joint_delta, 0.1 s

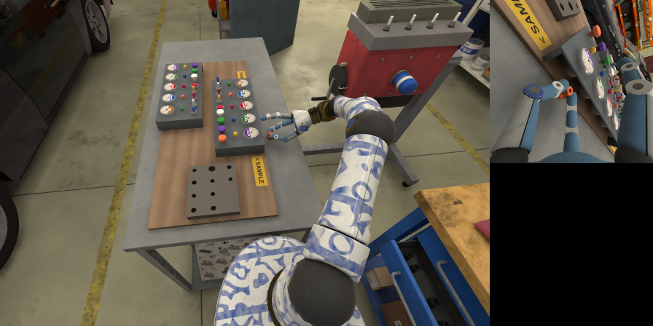R joints 36 68 19 59 41 87 -68, 609 -47 919, 4 91 -41, 87 17 46, 59, tips 0 -13 147, 71 41 146, -14 9 149. Torso joints 526. Base. Camera 14 140 1542, 60 -9 -80, -14 -99 0

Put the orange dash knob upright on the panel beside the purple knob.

R531445502619498467452485t500505497i500500500m507492496
